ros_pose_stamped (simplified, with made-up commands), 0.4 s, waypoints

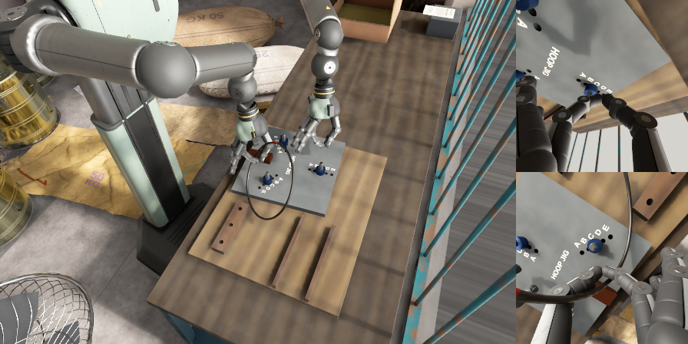R 438 44 115, 21 -10 -97, -63 -77 -6, 0, tips 0 -8 144, 23 85 142, 0 6 145, -23 78 145. L 569 210 104, 25 -32 -91, 65 76 -9, 0, tips 0 8 144, 23 -91 138, 0 -6 146, -23 -91 138. Base. Camera 877 -509 929, -39 49 -78, 82 57 -6
right_pose: {position: {x: 0.4378, y: 0.0439, z: 0.1147}, orientation: {x: 0.934, y: -0.338, z: 0.118, w: 0.010}}
right_gripper: {position: 0.0000}
right_thumb: {thumb_x: 0.0000, thumb_y: -0.0076, thumb_z: 0.1438}
right_index: {index_x: 0.0230, index_y: 0.0850, index_z: 0.1421}
right_middle: {middle_x: 0.0000, middle_y: 0.0060, middle_z: 0.1453}
right_ring: {ring_x: -0.0230, ring_y: 0.0784, ring_z: 0.1448}
left_pose: {position: {x: 0.5688, y: 0.2102, z: 0.1042}, orientation: {x: 0.330, y: 0.920, z: -0.111, w: 0.178}}
left_gripper: {position: 0.0000}
left_thumb: {thumb_x: 0.0000, thumb_y: 0.0085, thumb_z: 0.1442}
left_index: {index_x: 0.0230, index_y: -0.0909, index_z: 0.1383}
left_middle: {middle_x: 0.0000, middle_y: -0.0063, middle_z: 0.1458}
left_ring: {ring_x: -0.0230, ring_y: -0.0909, ring_z: 0.1383}
base: {forward: 0.0000, left: 0.0000, turn_left: 0.000}

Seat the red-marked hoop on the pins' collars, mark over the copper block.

right_pose: {position: {x: 0.4726, y: 0.0219, z: 0.1547}, orientation: {x: 0.928, y: -0.349, z: 0.126, w: -0.009}}
right_thumb: {thumb_x: 0.0000, thumb_y: -0.0041, thumb_z: 0.1429}
right_index: {index_x: 0.0230, index_y: 0.0806, index_z: 0.1442}
right_middle: {middle_x: 0.0000, middle_y: -0.0007, middle_z: 0.1427}
right_ring: {ring_x: -0.0230, ring_y: 0.0801, ring_z: 0.1440}
left_pose: {position: {x: 0.5687, y: 0.2102, z: 0.1045}, orientation: {x: 0.330, y: 0.920, z: -0.111, w: 0.178}}
left_thumb: {thumb_x: 0.0000, thumb_y: 0.0070, thumb_z: 0.1431}
left_index: {index_x: 0.0230, index_y: -0.0904, index_z: 0.1381}
left_middle: {middle_x: 0.0000, middle_y: -0.0033, middle_z: 0.1447}
left_ring: {ring_x: -0.0230, ring_y: -0.0904, ring_z: 0.1381}
